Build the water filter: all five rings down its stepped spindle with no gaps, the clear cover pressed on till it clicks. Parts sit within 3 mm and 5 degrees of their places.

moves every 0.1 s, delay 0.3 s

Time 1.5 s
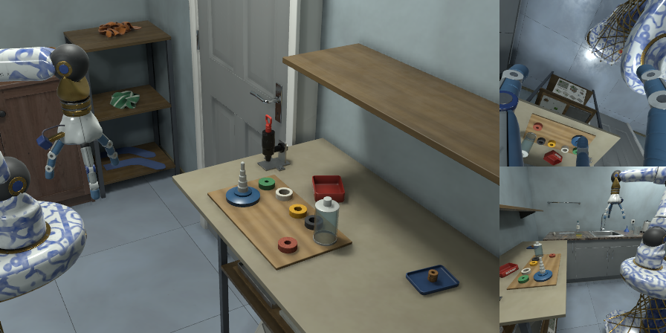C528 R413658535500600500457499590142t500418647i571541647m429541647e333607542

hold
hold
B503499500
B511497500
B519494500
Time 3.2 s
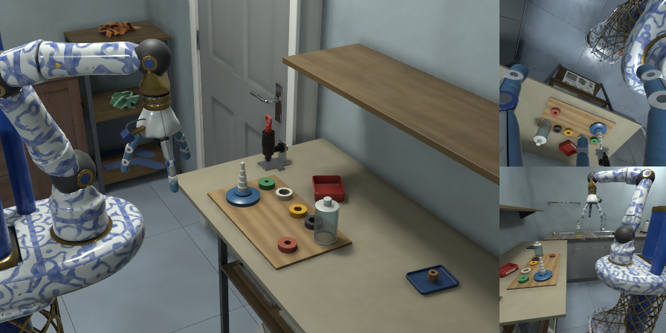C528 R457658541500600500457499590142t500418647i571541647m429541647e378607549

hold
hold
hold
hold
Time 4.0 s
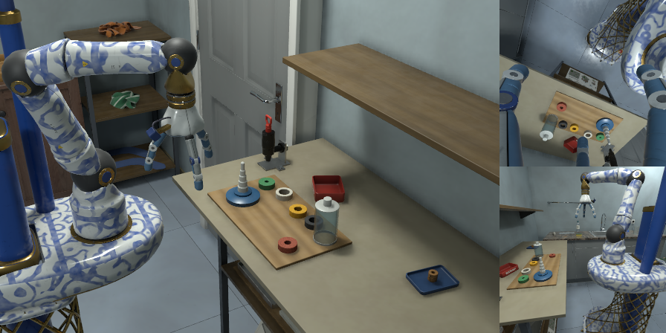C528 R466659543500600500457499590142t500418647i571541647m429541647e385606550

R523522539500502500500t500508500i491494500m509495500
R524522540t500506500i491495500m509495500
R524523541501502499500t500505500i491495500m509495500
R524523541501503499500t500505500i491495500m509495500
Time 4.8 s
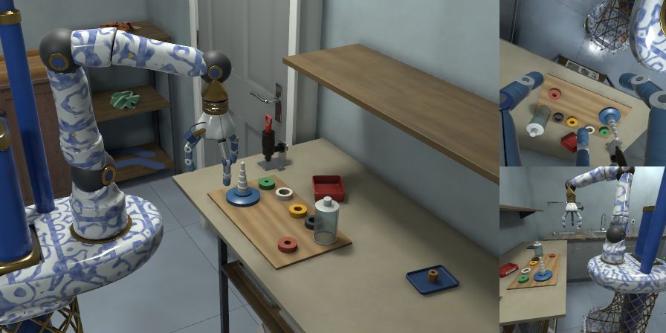C528 R483676574499600500462500593102t500438647i549528647m450529647e406599572

R525523540500503499500t500508500i496497500m504498500
R524522540501503499500t500508500i496498500m505498500
R524522540501503499500t500509500
R524523540501503499500t500503500i494497499m506497499
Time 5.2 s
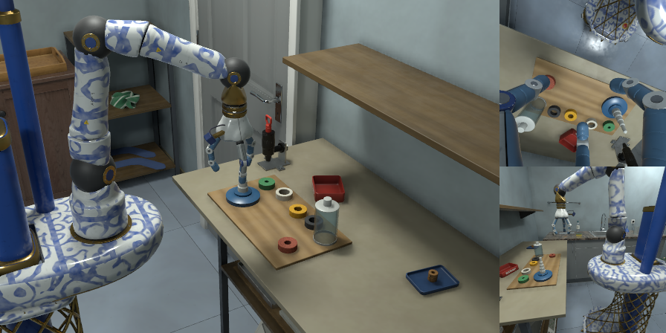C528 R494686591499600499466500594078t500447647i538522647m461522647e418601594

R525523540501503499500t500513498i482489495m518489495
R524523540501503499500t500504500i500500499m500499500e522521534
R524524540501503499500i504502501m496502501
R524524540500503499500
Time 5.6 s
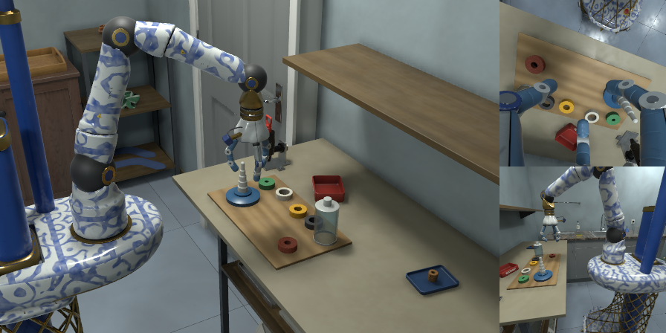C528 R503695607499600500470500595069t500455647i536521647m465521647e427606607

R524524540500503499500
R524524540501502499500
R523525539501502499500
R522525536
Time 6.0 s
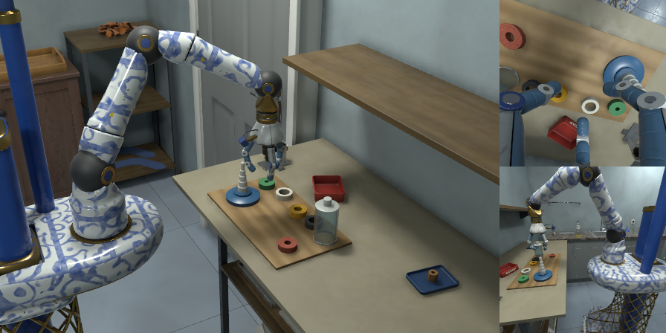C528 R513705624499600499474501597063t500460647i534520647m466519647e437616621

R517522528
R511517518e509518510
R506509508
R502503503501500499500
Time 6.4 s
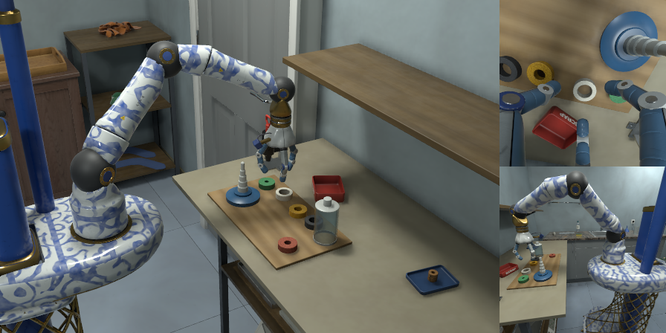C528 R523717643499600499477501597065t500460647i535520647m465520647e449631631

hold
hold
hold
hold
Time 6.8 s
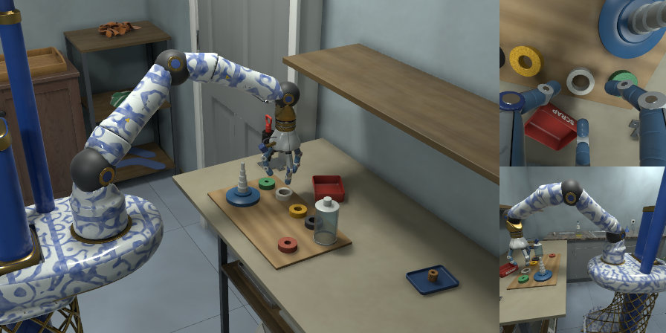C528 R525721646499600499477500597065t500460647i535520647m465520647e450634632

R501499499
hold
hold
R500499500
hold
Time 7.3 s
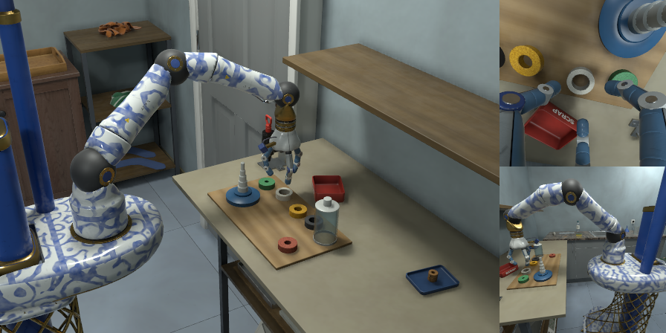C528 R526721646500600500477500597065t500460647i535520647m465520647e450634632

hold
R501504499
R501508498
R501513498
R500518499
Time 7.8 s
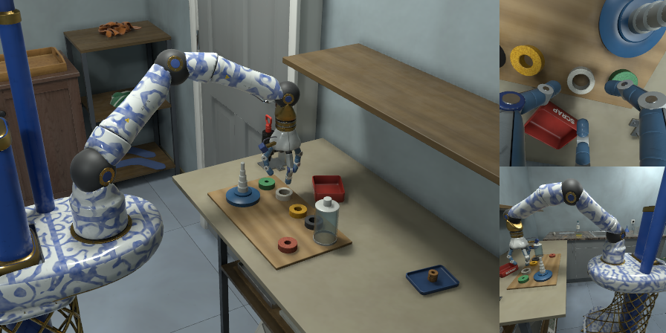C528 R526721646500600500477500597065t500460647i535520647m465520647e450634632

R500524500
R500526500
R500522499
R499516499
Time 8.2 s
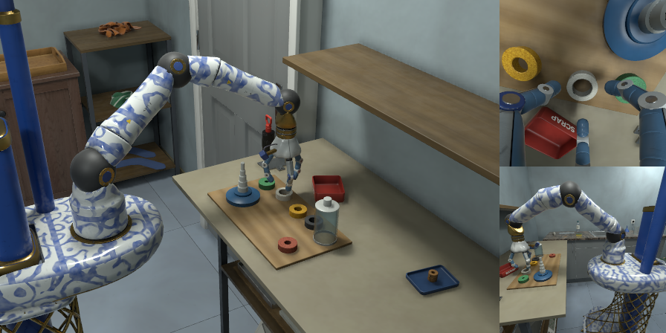C528 R526728645500600500477500597065t500460647i535520647m465520647e451636633

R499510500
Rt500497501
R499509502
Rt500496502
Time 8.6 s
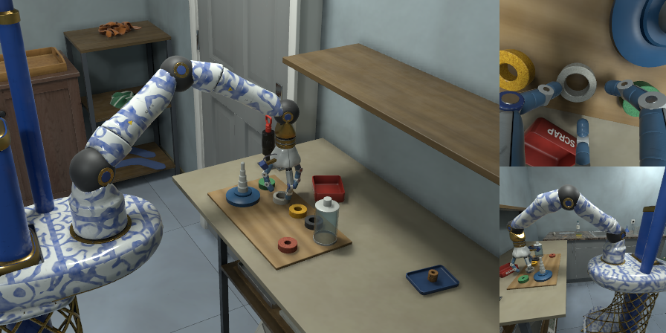C528 R526734645501600499477501597064t500462646i535520647m465520647e453639634

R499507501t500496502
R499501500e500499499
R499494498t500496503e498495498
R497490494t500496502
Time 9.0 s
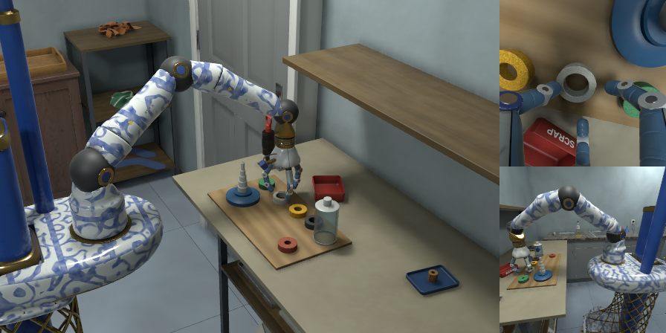C528 R526734645501600498477502597064t500461645i535520647m465520647e453639634

R496490490
R495499489t500501499
R496509491t500502499
R497514494
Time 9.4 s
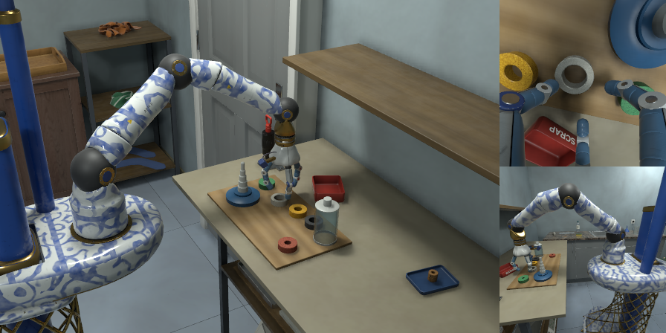C528 R525731643500600499477501597067t500457648i535520647m465520647e452637634

R499513497
R500507499t500501500
hold
hold
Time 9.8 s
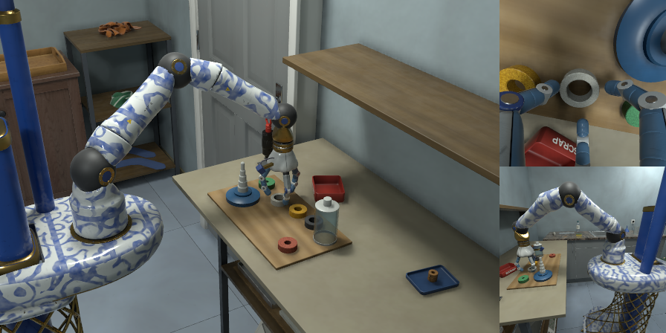C528 R524736640500600500478500597066t500458647i535520647m465520647e452636633

R499490499
R498482498
R496488495
R495500493
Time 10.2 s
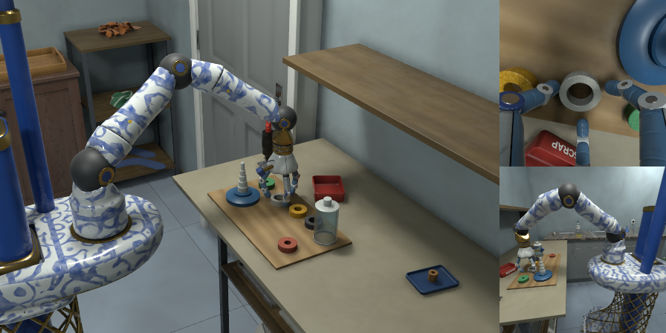C528 R524735640500600500477500597066t500459647i535520647m465520647e452636632

R497510494
R499514497
R499510499
hold
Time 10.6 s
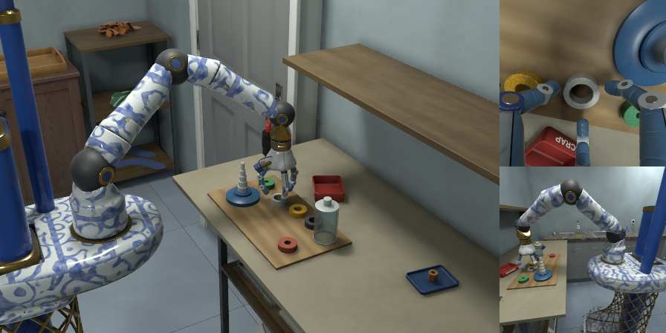C528 R522733638500600500477500597066t500459647i535520647m465520647e451633631

R500500500
hold
Rt500504500i497498500m503498500
Rt500509500i492495500m508496500
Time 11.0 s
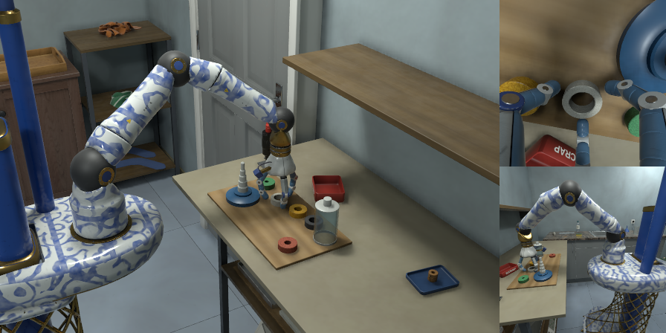C528 R522736637500600500477500597066t500459647i535520647m465520647e452634632

Rt500513500i489494500m511494500
Rt500503499i497498499m503498499
Rt500509498i490494497m510494497
Rt500514495i483490493m517490493
R500498500t500518494i478488491m521488491
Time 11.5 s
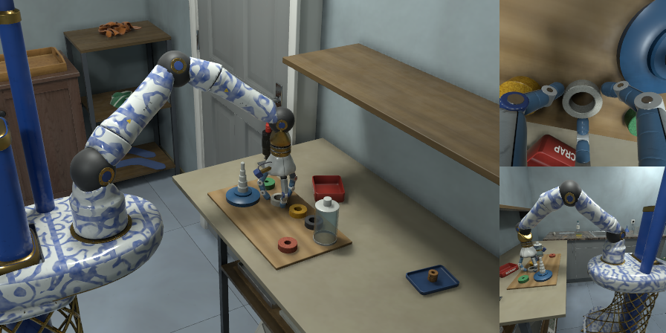C528 R522736637500600500477500597051t500467647i529517647m471517647e452634632

R500487500500502500500e495497501
R499474500500504500500i480488491e490491500
R497460500500510500500e486485497
R495452501500515500500m520488491e483481495
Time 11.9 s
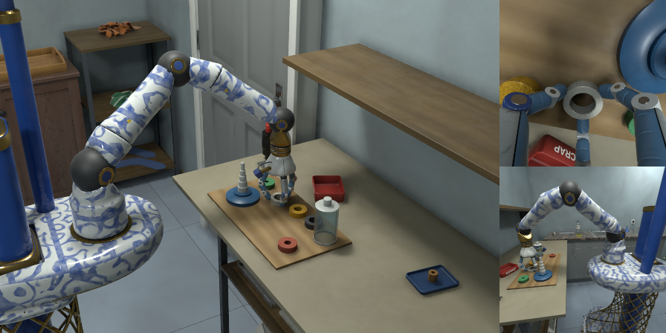C528 R522736637500600500477500597046t500469647i527515646m473516646e452634632

R491450502500518500500e481481496
R487453503500519500500e479482497
R479461505500519501500
R471469507500518501500
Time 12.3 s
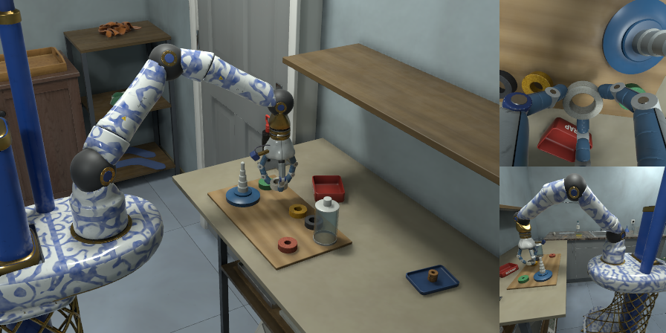C528 R521720637500600500491500600046t500469646i527515646m473516646e446628630

R462482509499517501500
R455494511499516501500
R461501510500511500500
R471504507500506500500e478493499
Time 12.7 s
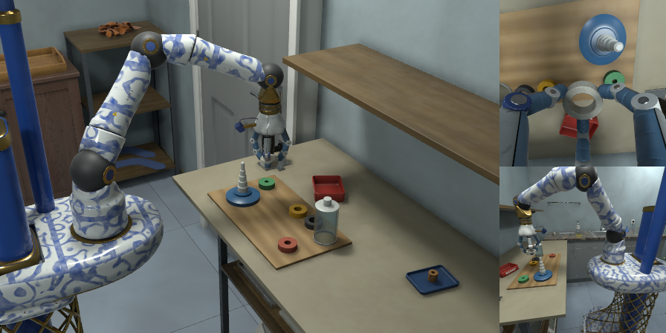C528 R512703639500600501519499598046t500469646i527515646m473516646e434620629

R485504503
R495501501
R499500500
R500500500500500501500
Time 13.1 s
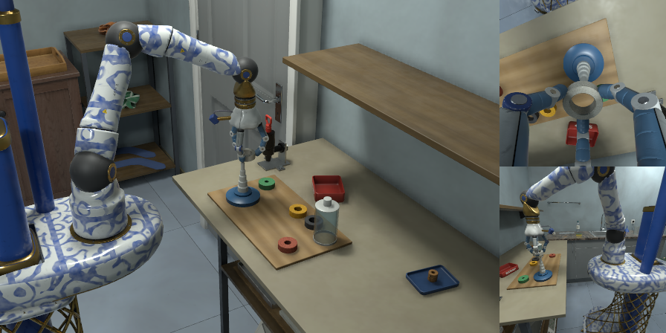C528 R495703643501600500536499593046t500469646i527515646m473516646e420613627

hold
hold
R499512499
R498525498
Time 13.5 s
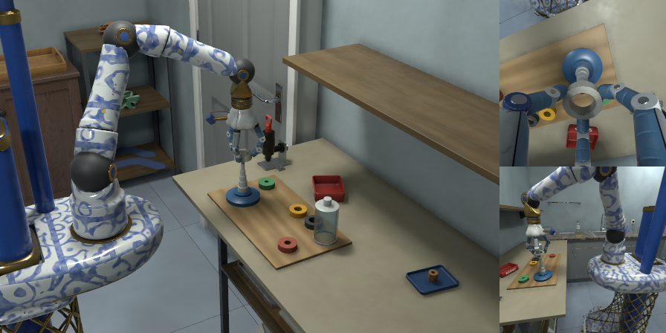C528 R495703643500600500536500593046t500469646i527515646m473516646e420614628

R499537499
R500543499
R500537500e509513514
R500526500
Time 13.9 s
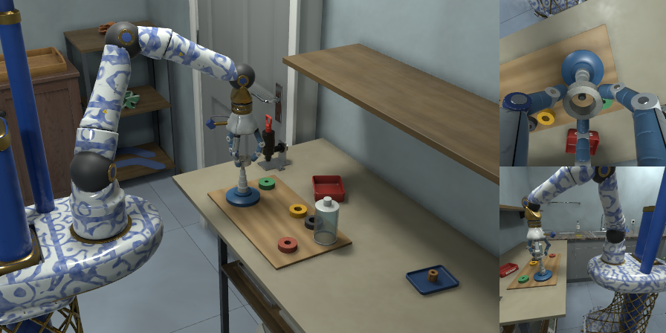C528 R495710643500600500536500593046t500469646i527515646m473516646e423616630

R499518499
R500513499
R500512500
R500511500
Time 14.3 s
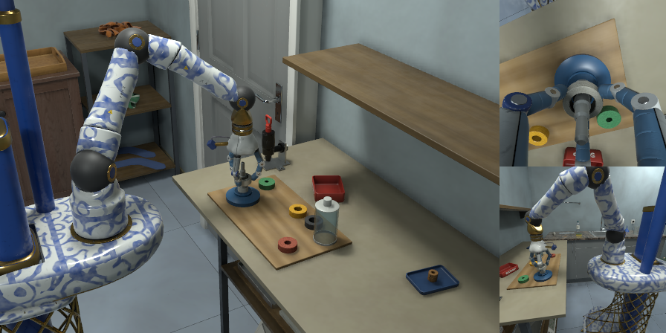C528 R495724643499600500536500593045t500469646i527515646m473516646e426620634

R500506500
hold
hold
Rt500512496i485491494m515490494
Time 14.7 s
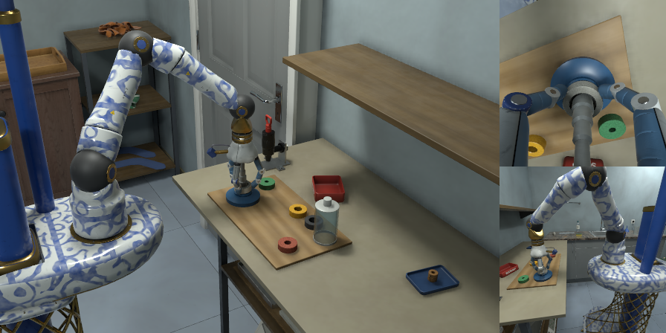C528 R495729643500600500536500593045t500469646i527515646m473516646e428622636

R500499500t500504499i495497499m505497499
Rt500499500i501500500m499500500
Rt500499500i501501500m499501500
Rt500498500i501501500m499501500
Rt500498500i502501500m498501500
Rt500494500i505503500m495503500
Rt500493500i507504500m493504500
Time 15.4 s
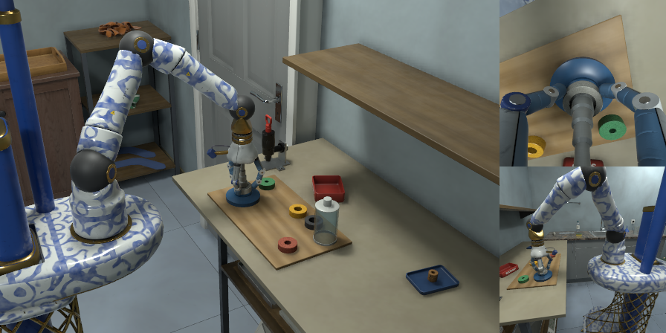C528 R495730643500600500536500593051t500466647i529516647m471517647e428622636

Rm495503500
R500497500
R500487500
R500474500500501500500
R500459499500503500500e485487490
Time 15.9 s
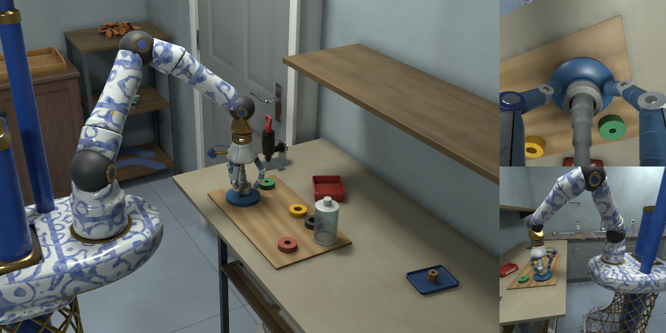C528 R495729643500600500536500593065t500460647i535520647m465520647e428622635

R500450500500506500500
R501448500499508500500
R504451497499509500500
R512463491499508500500
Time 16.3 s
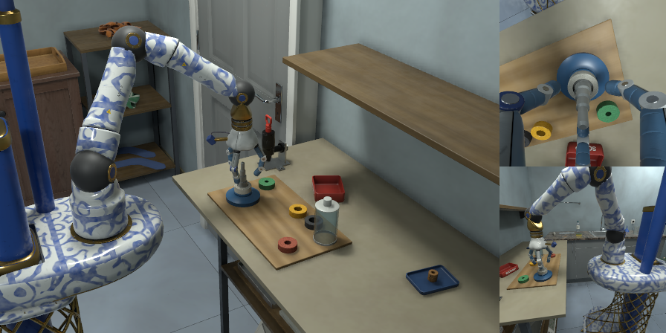C528 R495713643500600500540500591065t500459647i536520647m465521647e422616631

R522476485499508500500e512504501
R534489477499509500500e525511506
R541497472499511500500e534515505
R545500469500512500500e539517502
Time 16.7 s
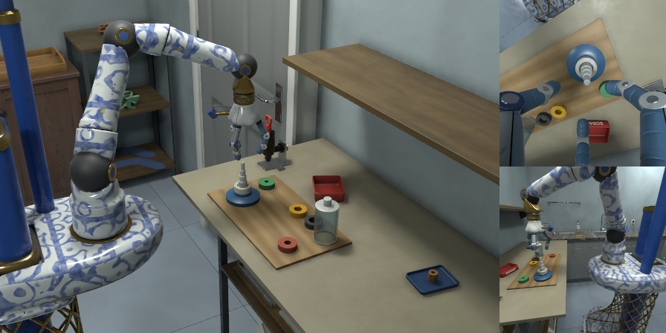C528 R498697640501600499550500587065t500459647i536520647m465521647e420613627

R545501468500512499500e541519498
R545503468499512499500e541521495
R544507469499511499500e542524492
R542516470500511499500e541526490
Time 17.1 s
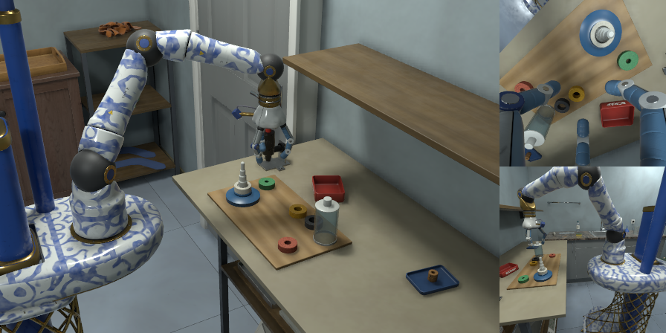C528 R516696628500600498564501577065t500459647i536520647m465521647e434619629

R538526473500511498500
R532536477499510498500
R526543482499509499500
R518549488500509499500
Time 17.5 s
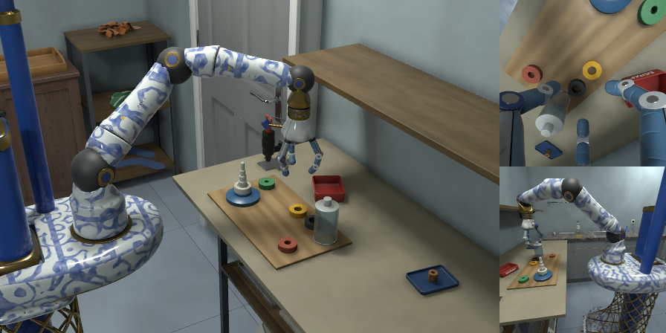C528 R535701615499600497576502565065t500459647i536520647m465521647e453630625

R511549493500507498500e513524504
R505540497500504498500
R501528500
R500514500
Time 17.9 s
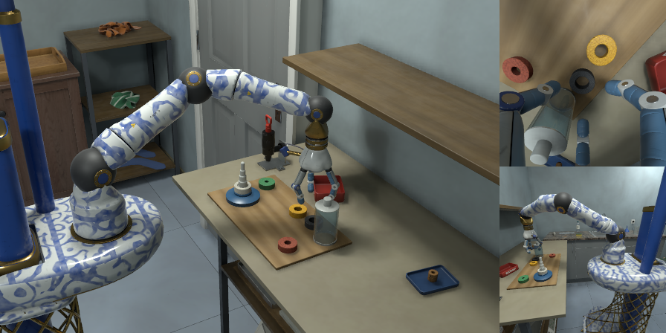C528 R545723608499600496585503553065t500459647i536520647m465521647e467645622

hold
hold
R500501500
R500507500
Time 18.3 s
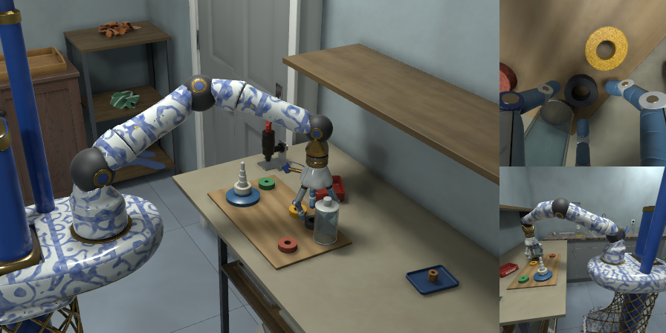C528 R545730608500600496585502552065t500459647i536520647m465521647e468648623

R500512500
R500513500
R500511500
R500507500
hold
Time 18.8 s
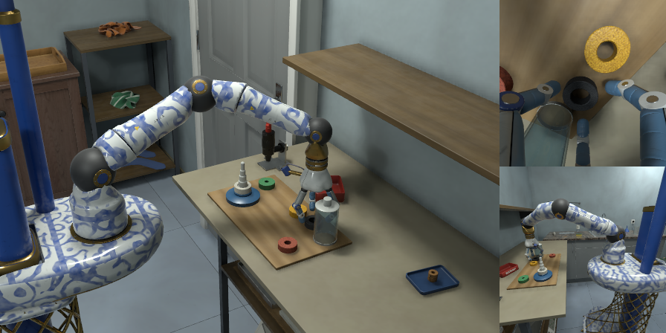C528 R546734608500600496585502552065t500459647i536520647m465521647e469650624

hold
hold
Rt500506500i495497500m505497500
Rt500511500i490495500m509494500
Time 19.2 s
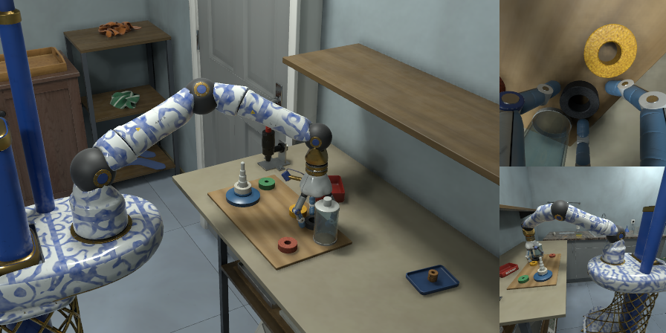C528 R546736608501600496585501552065t500459647i536520647m465521647e469651624

Rt500512500i489494500m510494500
Rt500502500i498499500m502498500
Rt500505498i493496497m508495497
Rt500511495i486492494m515491493
Rt500516494i481489492m520488491
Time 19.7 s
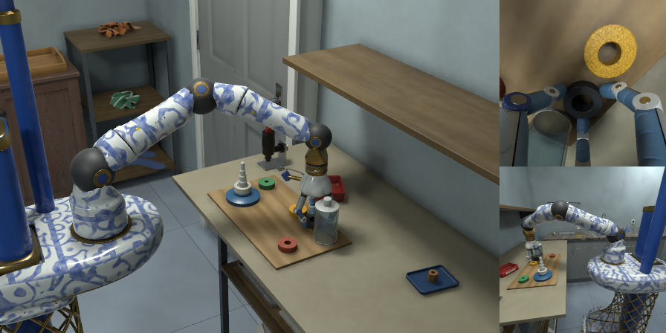C528 R546736608501600496585501552049t500468647i528516647m472517647e469650624

hold
R500493500
R499481500
R497468502
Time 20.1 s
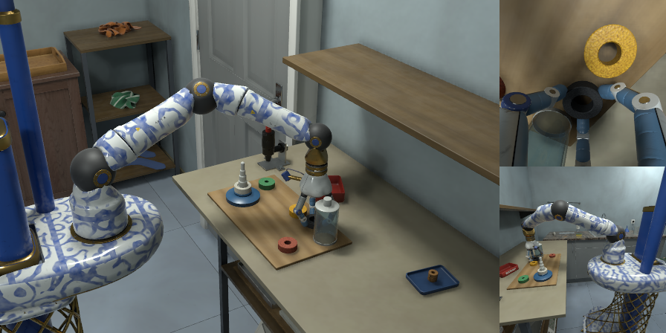C528 R546736608501600496585501552046t500469646i526515646m473516646e469650624

R493456505e488481502
R487451509e482477505
R479452515e476473508
R472459520
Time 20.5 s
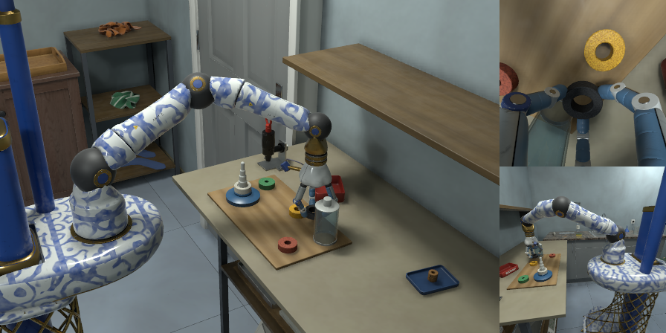C528 R544723609501600496585501552046t500469646i526515646m473516646e465644624

R465469525
R460479529
R456488531
R455494531e458483515
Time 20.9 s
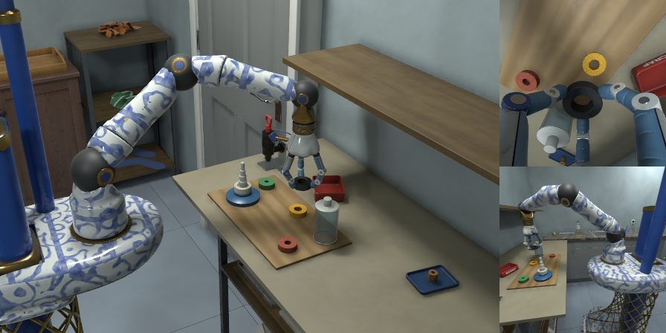C528 R533706617501600497585501552046t500469646i526515646m473516646e452632628

R455498532e458487513
R455500532e459488509
R455500532i483490493m518488492e460489506
R461500528e466491504
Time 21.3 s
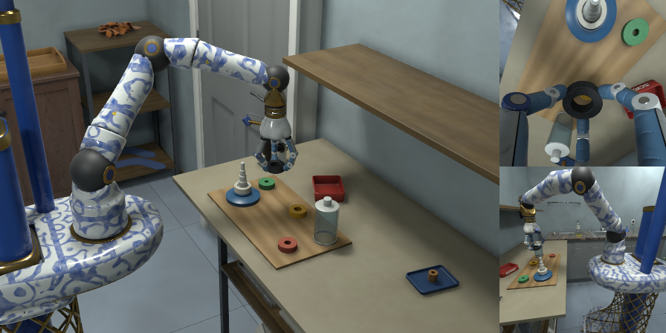C528 R513703630501600497585501552046t500469646i526515646m473516646e433623634

R470500521e475494502
R481500513
R492500505
hold
